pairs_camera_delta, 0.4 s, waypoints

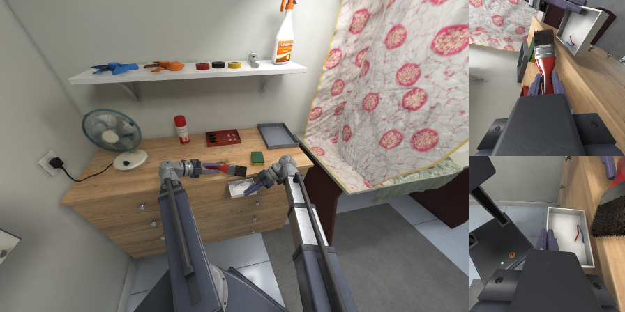R 58 178 752, -75 61 26, -20 -58 79, 2. L -86 61 791, 84 2 55, -13 98 17, 22. Camera 1450, 0 -76 -65

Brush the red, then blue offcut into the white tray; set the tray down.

R: position x=+3 y=+11 z=-9 rotation rx=+2.4 ry=-0.2 rz=-0.6 grip=-2 | L: position x=-3 y=-5 z=-2 rotation rx=+0.5 ry=+1.0 rz=-1.1 grip=-21
